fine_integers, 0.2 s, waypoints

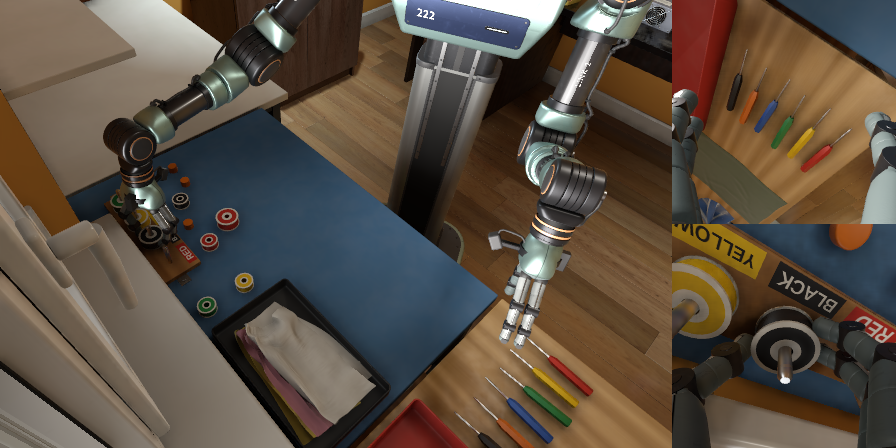R 569 -501 39, 17 2 -99, -10 99 0, 43, tips 0 -30 145, 12 30 146, -12 30 146. L 534 235 165, 40 0 -92, -92 0 -40, 126, tips 0 75 145, 12 -74 147, -12 -74 147. Base. Camera 1006 56 837, -61 -19 -77, -36 93 5
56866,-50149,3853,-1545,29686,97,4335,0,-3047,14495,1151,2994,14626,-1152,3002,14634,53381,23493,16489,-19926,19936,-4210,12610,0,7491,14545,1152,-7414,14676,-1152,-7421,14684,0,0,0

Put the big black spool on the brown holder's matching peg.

56818,-50143,3399,-1540,29679,65,2869,0,-1520,14046,1151,1735,14332,-1151,1648,14334,53378,23515,16481,-19931,19937,-4223,12610,0,7516,14547,1151,-7337,14600,-1152,-7369,14666,2,11,-2
